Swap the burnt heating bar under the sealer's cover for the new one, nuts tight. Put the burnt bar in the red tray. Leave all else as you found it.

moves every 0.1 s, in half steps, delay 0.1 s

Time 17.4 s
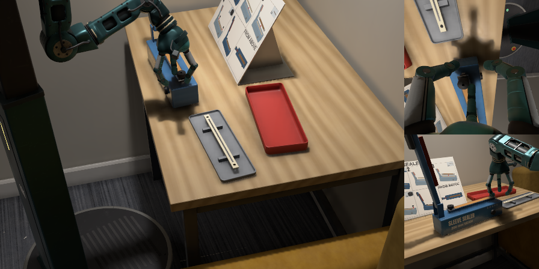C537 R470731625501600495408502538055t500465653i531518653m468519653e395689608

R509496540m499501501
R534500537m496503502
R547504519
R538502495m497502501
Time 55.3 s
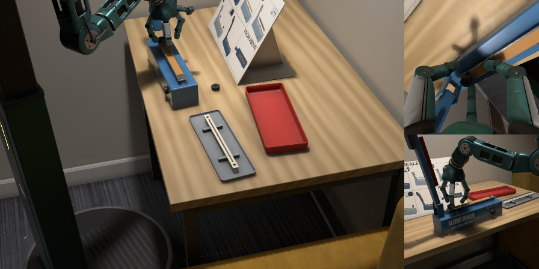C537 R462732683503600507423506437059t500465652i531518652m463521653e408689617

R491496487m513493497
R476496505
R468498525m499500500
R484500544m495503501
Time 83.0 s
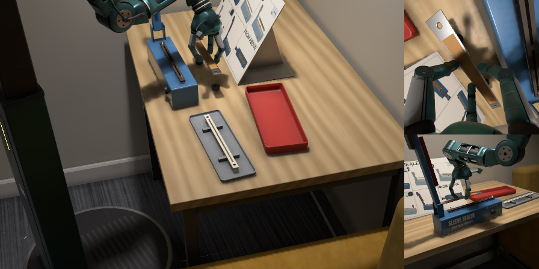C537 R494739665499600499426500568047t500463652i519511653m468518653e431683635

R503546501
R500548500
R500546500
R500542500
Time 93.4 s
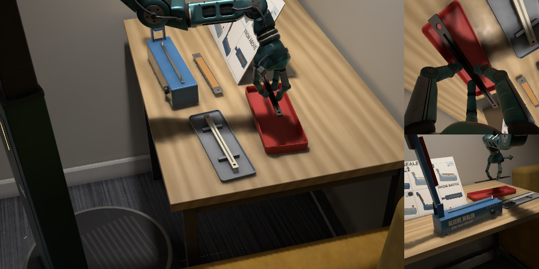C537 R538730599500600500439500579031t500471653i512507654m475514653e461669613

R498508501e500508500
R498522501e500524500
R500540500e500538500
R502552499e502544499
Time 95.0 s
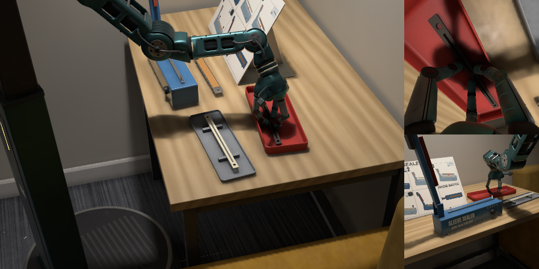C537 R538755599500600500439500579031t500471653i512507654m475514653e461694613

hold
Rm501499500
Ri498499499m500499500
R504500500t500501500i499500500
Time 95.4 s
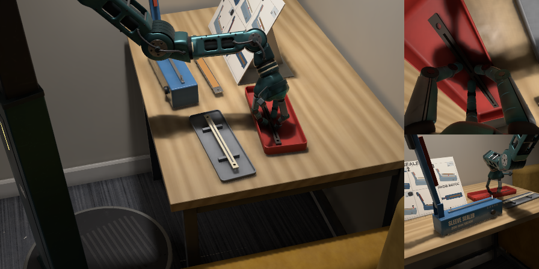C537 R538755599500600500439500579031t500471653i513508653m475514653e462694613

R510500502t500499500i501500500m499500500
R515500504t500498500i501501500m499501500
R515500504t500497500i501501500m498501500
R512500501m498501500
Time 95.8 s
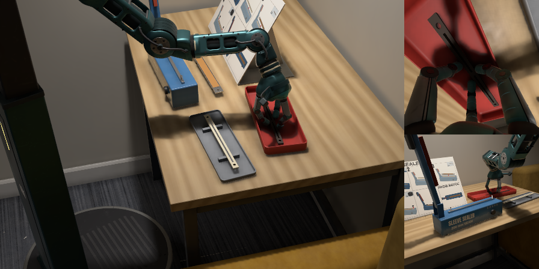C537 R540755600500600500439500579034t500470653i515509653m475515653e463692613

R504500500t500499500i504502500m499500500
Rt500502500i504502499m501499500
Rt500503500m502499500
Ri505503500m502499500
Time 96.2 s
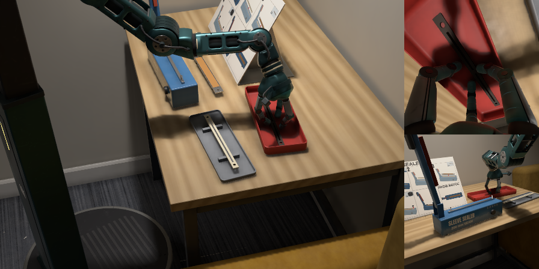C537 R541755600500600500439500579037t500470653i518510653m474515653e465690613

R500490500i506504500e500490500
R500476500t500501500e500474500
R500458500e500460500
R498448501e500456500
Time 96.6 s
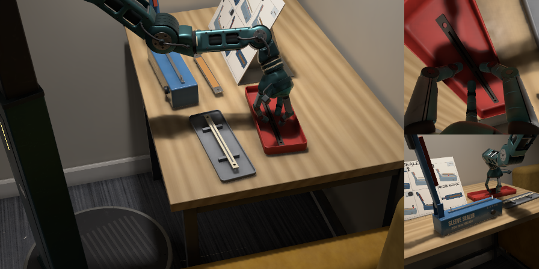C537 R541752600500600500439500579039t500472653i523514653m475514653e465688613

R498444501e498456501
R500448500e500456500
R500456500e500456500
R500460500e502456499
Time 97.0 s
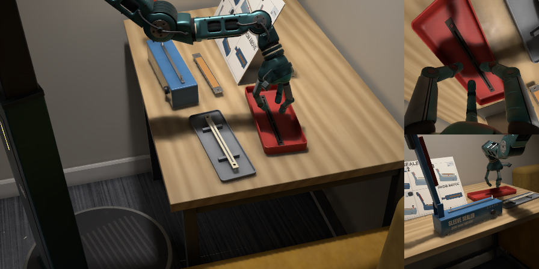C537 R541741600500600500439500579039t500472653i524514653m475514653e465679613

R500458500e500456500
R500456500e500456500
R500462500e500456500
R500476500e502460499
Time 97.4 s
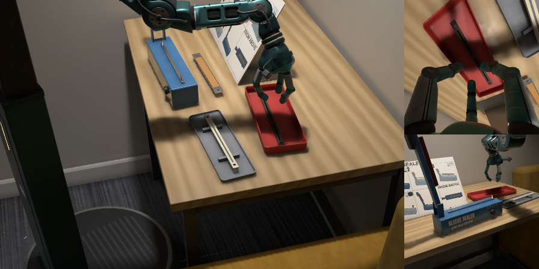C537 R541732600500600500439500579039t500472653i524514653m475514653e465670613

hold
R500498500
hold
hold
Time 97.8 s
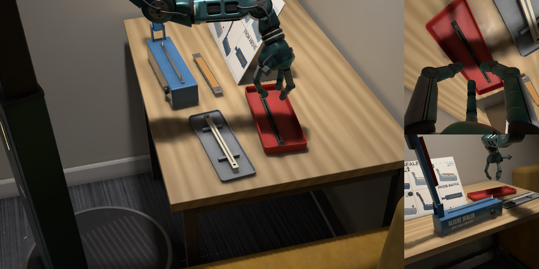C537 R541730600500600500439500580039t500472653i524514653m475514653e465665613

hold
R487506491500498500500
R470512479500496500500
R449522465500494500500
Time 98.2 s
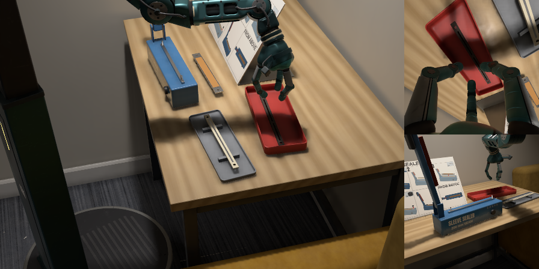C537 R540731599500600500439500579039t500472653i524514653m475514653e464666613

R437528453500492500500
R427534447500490500500
R424534446500488500500
R422534445500488500500
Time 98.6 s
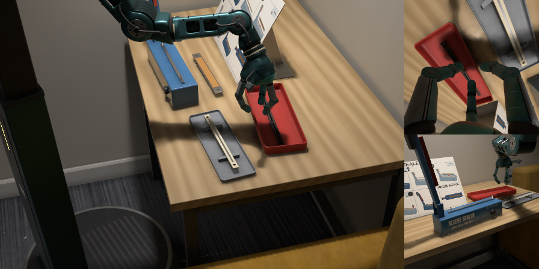C537 R527737589500600500434500575039t500472653i524514653m475514653e451676609

R424534446500490500500
R425534448501490502500
R431532451501490502500
R445524460500492500500
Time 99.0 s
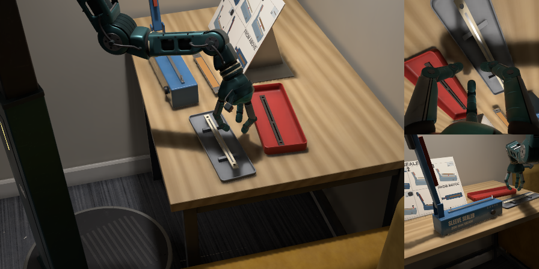C537 R511744578500600500428500570039t500472653i524514653m475514653e436684606

R464516471
R482508486
hold
hold
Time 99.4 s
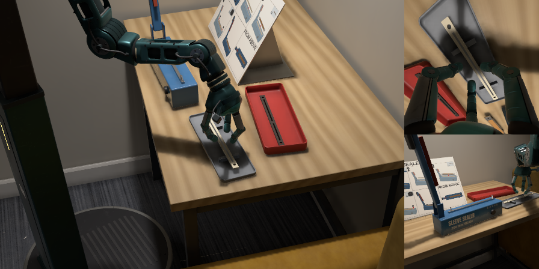C537 R504747574500600500426500568039t500472653i524514653m475514653e429686606

hold
R499508503
R496516506
R496522506
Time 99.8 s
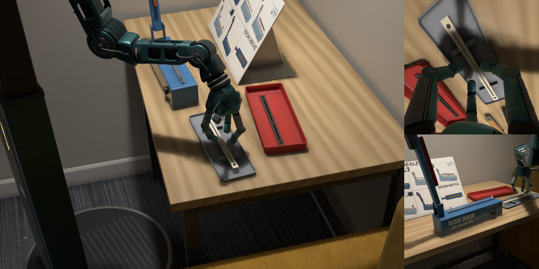C537 R504748574500600500427500568039t500472653i524514653m475514653e429686606

R499522503
R502522499
R500522500
R496516500
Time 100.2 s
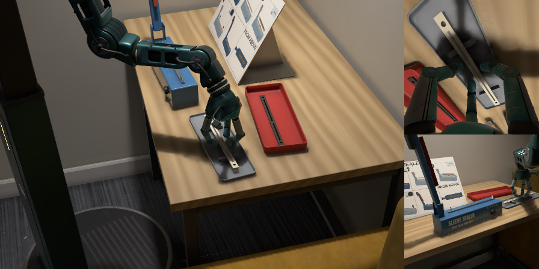C537 R504752574500600500427500568039t500472653i524514653m475514653e429686606

R493508499
R494504496
hold
hold
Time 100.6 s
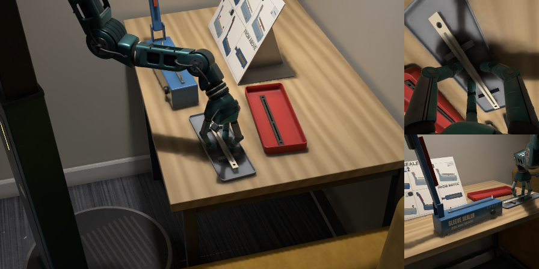C537 R503754574500600500427500568039t500472653i524514653m475514653e428686606

hold
Ri493496502
hold
Ri492495501
Ri490494498
hold
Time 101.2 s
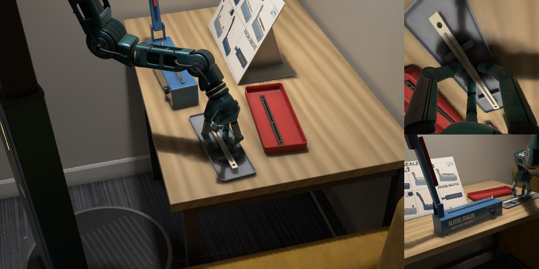C537 R503754574500600500427500568035t500472653i518511655m475514653e428686606

hold
Ri493496498
Ri490494496
Ri488493495
Ri486492492
Ri486492491m501499499
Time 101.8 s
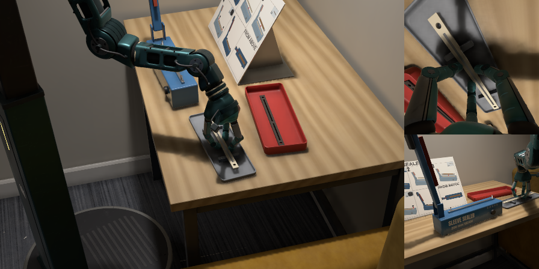C537 R503754574500600500427500568031t500472653i512507654m475514653e428686606

Rm502499499
R500498500
R500488500
R497474504
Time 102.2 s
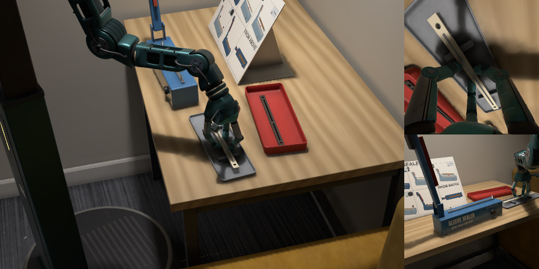C537 R503754574500600500427500568031t500471653i512507653m475515653e428686606

R492458520
R484446539
R473444562
R464446580
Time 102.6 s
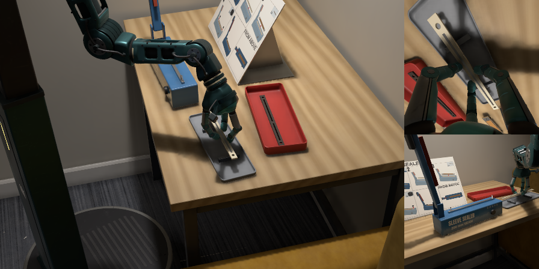C537 R502746578500600500427500568031t500471653i512507653m475515653e425687608

R459450589
R458450592501498502500
R458452592
R458456592
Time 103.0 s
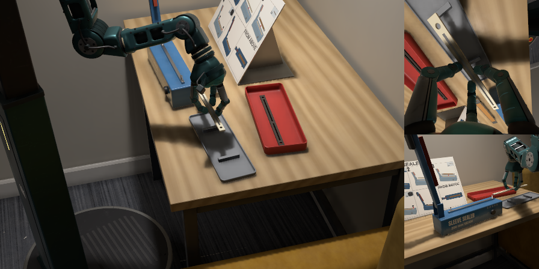C537 R494736595501600500426501568031t500471653i512507653m475515653e416689612

R457462595
R457468599
R455476600
R456482602
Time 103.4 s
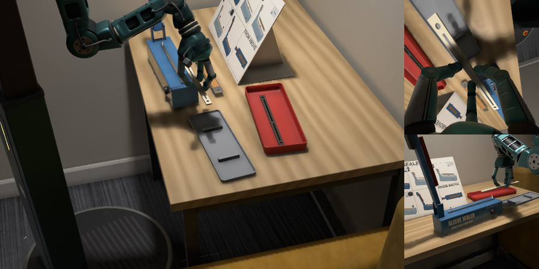C537 R485728614500600500426501567031t500471653i512507653m475515653e410689614

R455490600
R456496602
R455500603
R456504602
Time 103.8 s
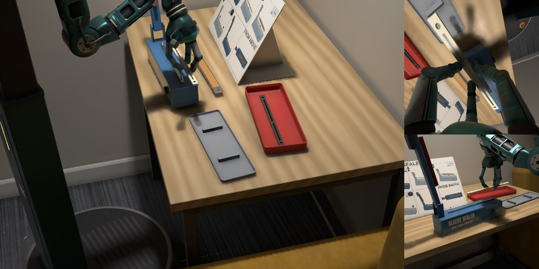C537 R476725634500600500426501567031t500471653i512507653m475515653e409689615

R458508596
R464514585
R478526555
R492536524
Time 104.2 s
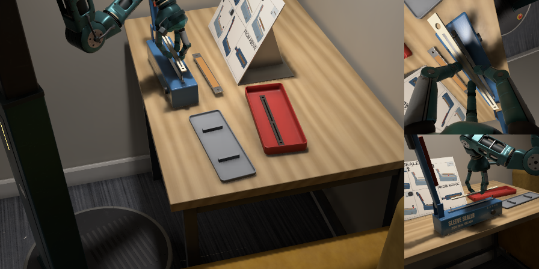C537 R468726654500600500426501567031t500471653i512507653m475515653e412689620

R498526505
R500510500
hold
hold
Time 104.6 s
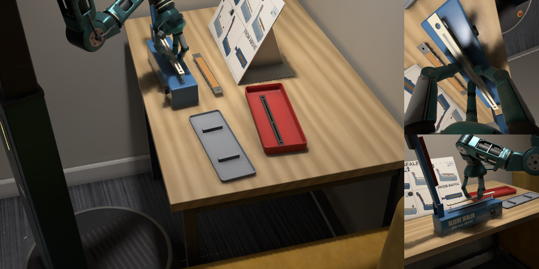C537 R467731657500600500426500567031t500471653i512507653m475515653e411689620

R500506500
R498510501
R500512500
R500510500
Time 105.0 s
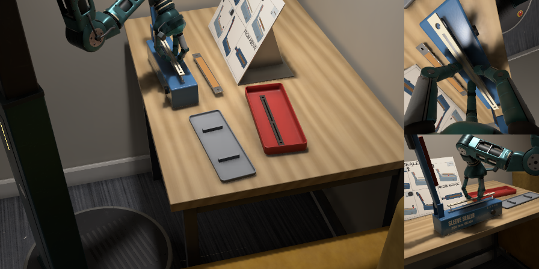C537 R466732657500600500426500567031t500471653i512507653m475515653e411689620

R499508498
R497508499
R500506500
hold
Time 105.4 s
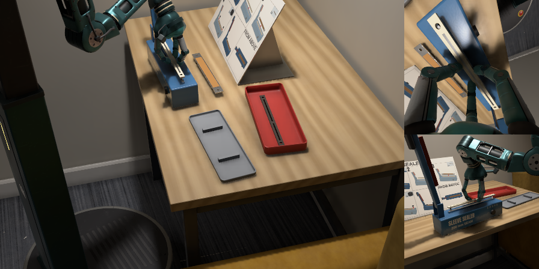C537 R466734657500600500426500567031t500471653i511507653m475515653e411689620

R500500500
hold
hold
R500506500
R500512500
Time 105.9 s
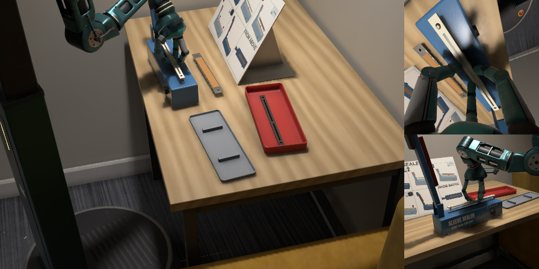C537 R467735657500600500426500567031t500471653i512507653m475515653e411689620

R500516500
R500514500
hold
hold
